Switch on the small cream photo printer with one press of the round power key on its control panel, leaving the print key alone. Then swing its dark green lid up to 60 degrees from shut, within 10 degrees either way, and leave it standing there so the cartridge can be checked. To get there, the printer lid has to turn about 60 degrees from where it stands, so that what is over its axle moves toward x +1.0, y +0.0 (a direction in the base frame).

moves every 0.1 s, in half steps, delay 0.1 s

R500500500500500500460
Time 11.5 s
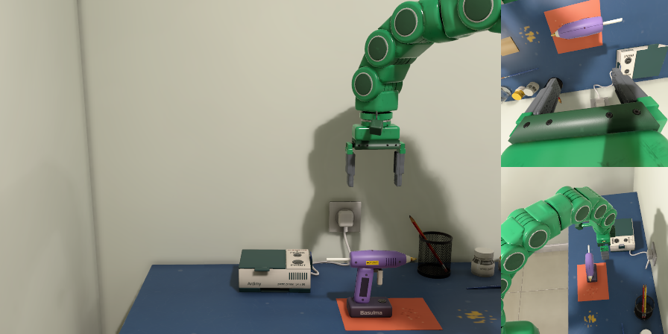C512 R566576561500600500400500502094e604483511

R491504507502500500460
R475512520506500499460
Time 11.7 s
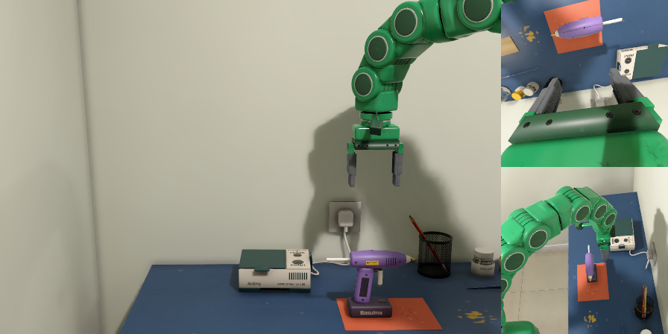C512 R566577561500600500400500502080e604483511

R457526535510502501460
R440540547514502500460
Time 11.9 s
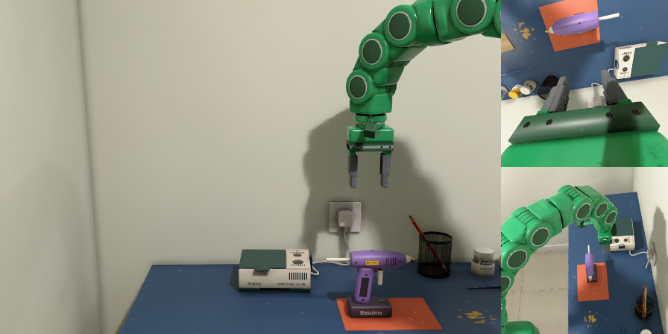C512 R562578564500600503400500503052e602485512

R429550557518502499460
R428556559518502501470
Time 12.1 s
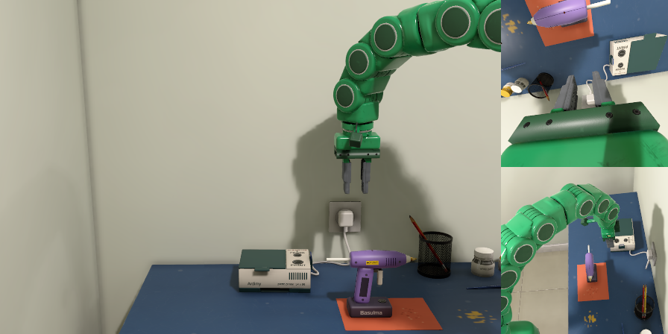C512 R555583569501600508400501504023e596489514

R433564554518500501500
R437568552518500499500
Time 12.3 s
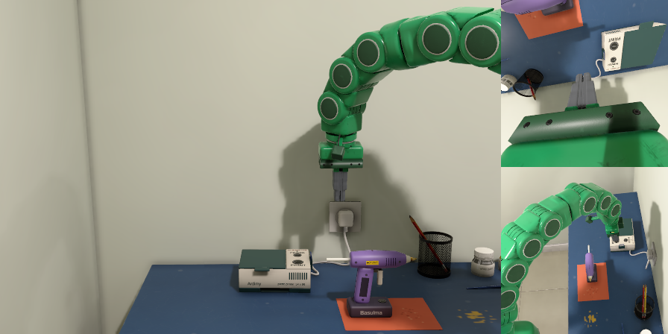C512 R548590575501599515400501504000e589496517

R436570550518502501500
R442578547516502502500
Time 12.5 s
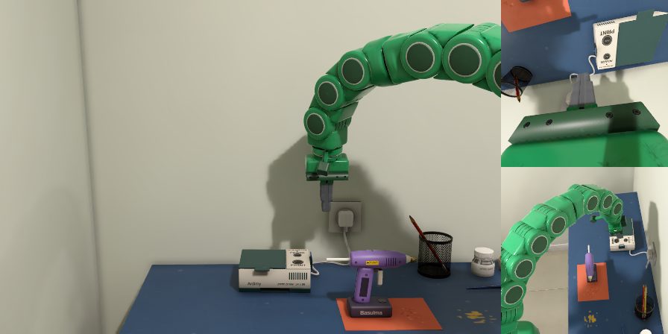C512 R541597581502598521400501505000e582503520

R449580542514500502500
R451582539514500502500
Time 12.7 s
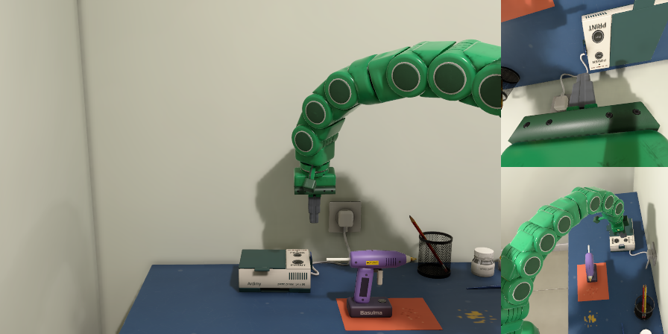C512 R535606586502597526400501506000e576512522

R458570532514500502500
R471558524510500501500
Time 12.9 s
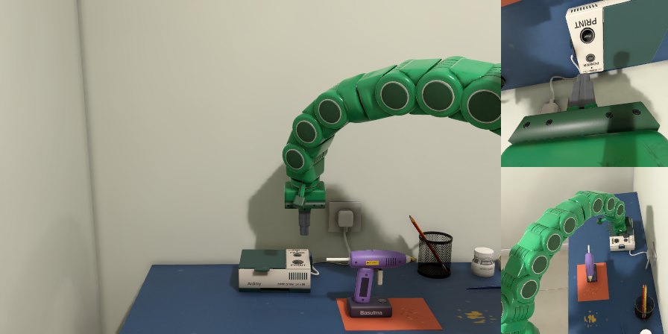C512 R529614590502595531400500506000e571520525

R484536512
R495512505
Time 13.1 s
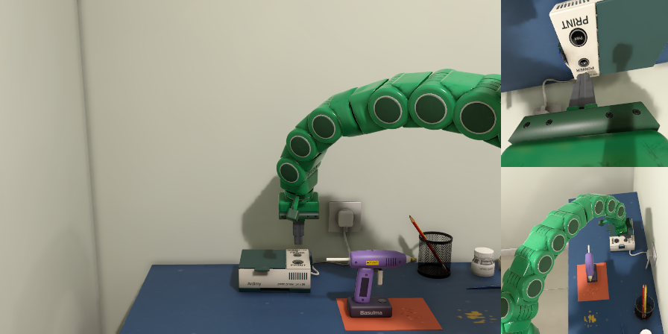C512 R527620592503594533400501506000e569527527

hold
hold
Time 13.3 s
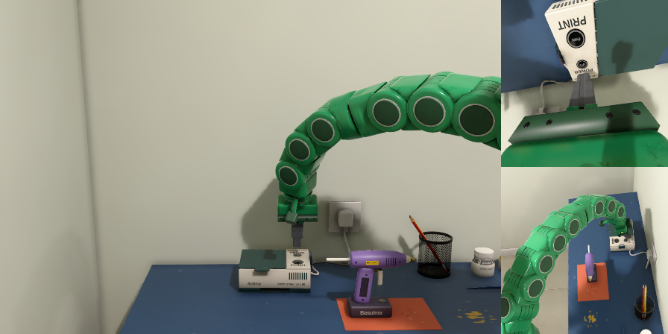C512 R527621592502594534400500506000e568528527

R500502500
R500512498
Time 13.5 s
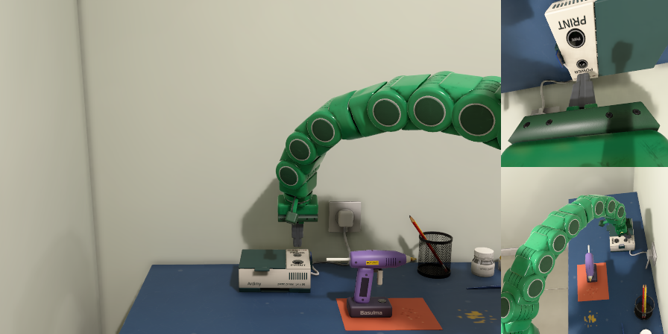C512 R527621592502594534400500506000e568528527

R500520498502502502500
R500520498
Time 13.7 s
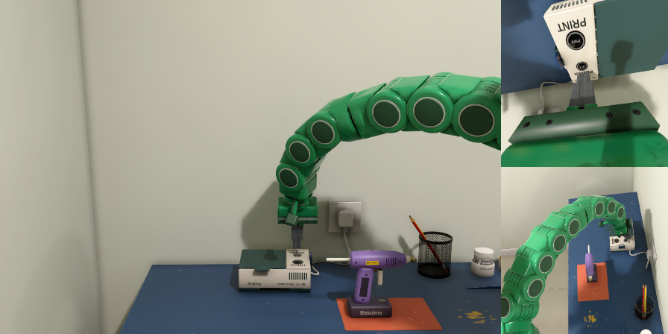C512 R526623592502594534400500506000e568528527

R502516498
R502514498
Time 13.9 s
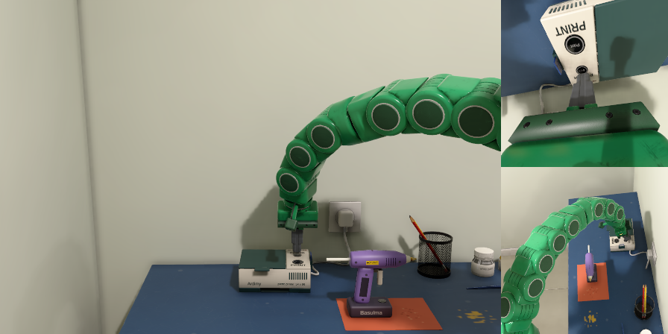C512 R526625592502594535400499507000e567530527

R500512500
R500508500
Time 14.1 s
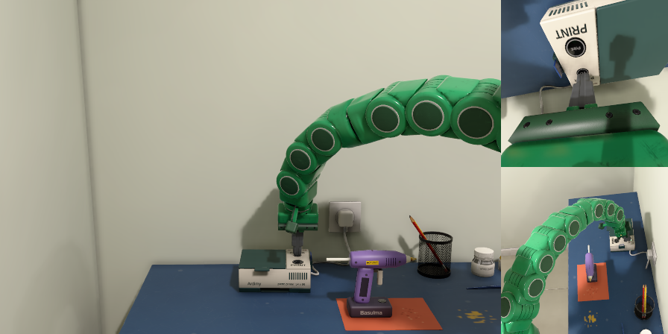C512 R527626592502594535400499507000e567531527

R498502498
R488476486504500499500
R477450469510498499500
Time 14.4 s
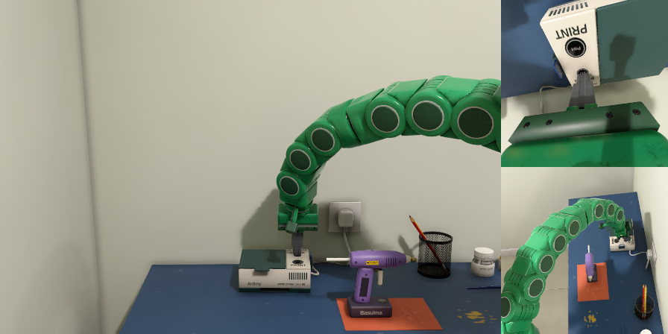C512 R526626592502594535400499507000e567531527

R462458447522498499500
R449482431532500497500
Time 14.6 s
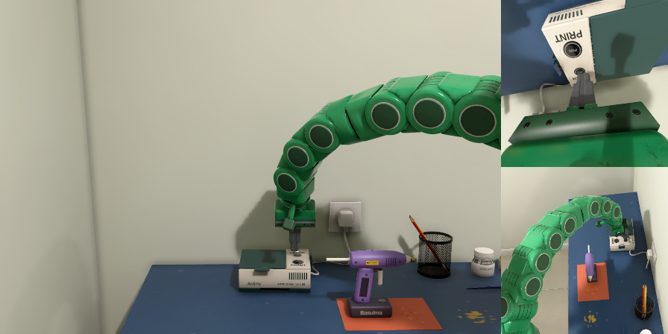C512 R524621589502592538400500506000e566528522

R442496422536500497500
R444500421536500499500
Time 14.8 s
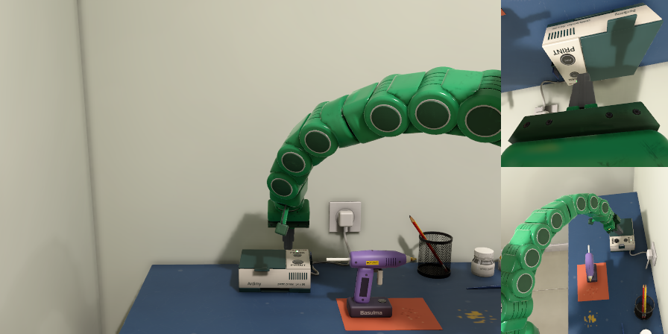C512 R519619581503587549400500506000e561528509

R446506423536500499500
R449518431536500497500e460560407
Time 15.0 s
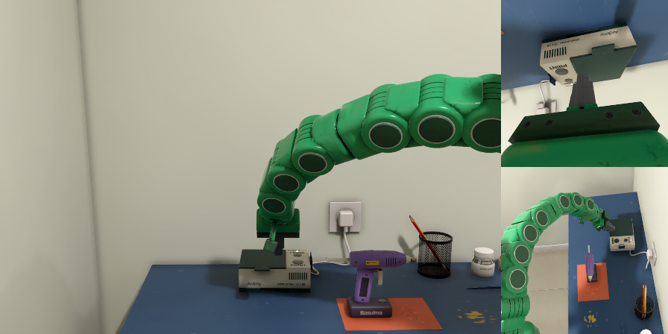C512 R512619572503579561400500506000e556532495

R459548451528500498500e457564442
R472574472518500499500e464568475
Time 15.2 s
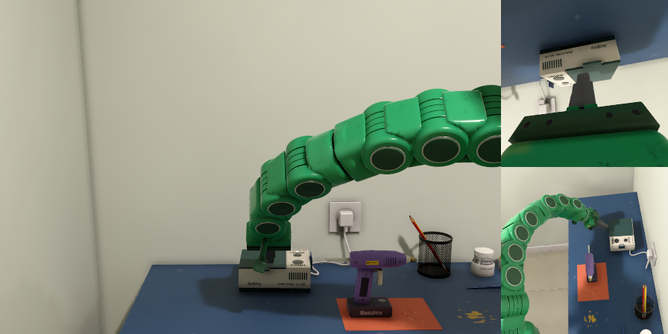C512 R507621565504570571400500506000e552539484

R487576492e474560502
R496560503e488544514
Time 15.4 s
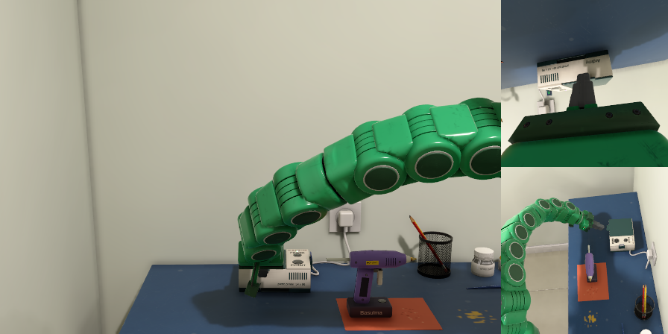C512 R504629561505565576400500506000e548547482

R503536506500500500500e496526511
hold
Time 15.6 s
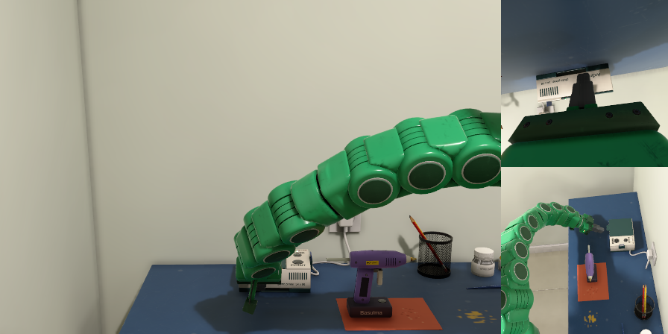C512 R503637562505564577400500506000e546553483

hold
R500498500
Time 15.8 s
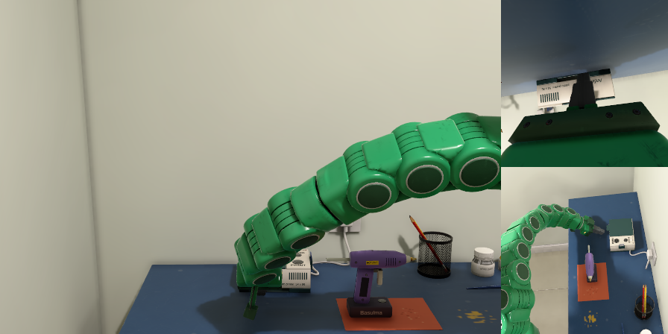C512 R503637562505564577400500506000e546553483

R501500504
R503498522
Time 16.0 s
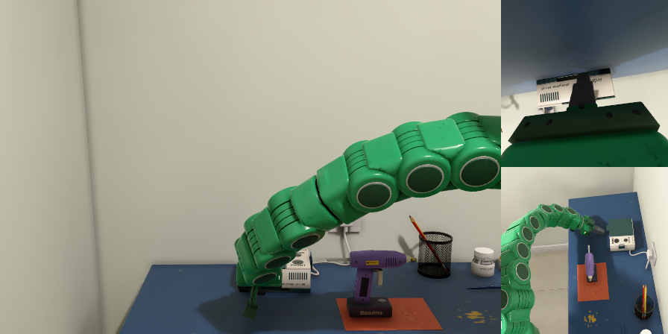C512 R503637562505564577400500506000e546553483

R505490538
R504462526498500500500
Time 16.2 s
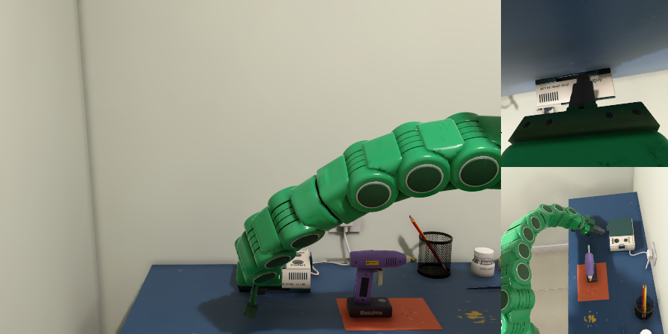C512 R504637565505564577400500506000e547553487

R501434508
R499420506
